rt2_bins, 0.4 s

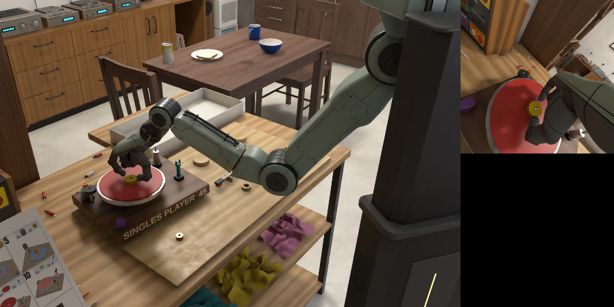R 453 554 124, 0 0 -100, 65 76 0, 26, tips 23 25 129, 23 86 131, 8 54 76, -13 52 68. Base. Camera -682 571 869, 82 -23 -52, -27 -96 0

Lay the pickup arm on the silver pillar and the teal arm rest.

0 135 99 144 128 128 128 195 128 129 128 127 128 128 128 128 135 128 127 134 128 128 128
